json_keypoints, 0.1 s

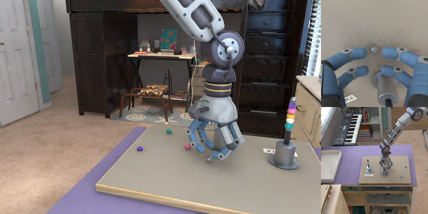R 884 -51 37, -1 0 -100, -50 86 0, 23, tips 18 -19 130, 18 20 130, -18 19 131, -18 -19 131. Base. Camera 631 -570 334, 22 93 -30, 97 -23 0
{"arm": {"points": [885.5, -51.1, 156.5, 895.0, -70.0, 36.4, 873.5, -32.8, 36.6], "thumb": [18.4, -19.4, 130.4], "index": [18.4, 19.6, 130.4], "middle": [-18.4, 19.0, 130.8], "ring": [-18.4, -18.8, 130.6]}, "base": [0.0, 0.0, 0.000]}

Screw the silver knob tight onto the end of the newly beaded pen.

{"arm": {"points": [889.4, -48.8, 152.4, 898.8, -67.6, 32.4, 877.4, -30.6, 32.5], "thumb": [18.4, -19.3, 130.4], "index": [18.4, 20.0, 130.3], "middle": [-18.4, 19.2, 130.9], "ring": [-18.4, -18.4, 130.7]}, "base": [0.0, -0.1, 0.000]}
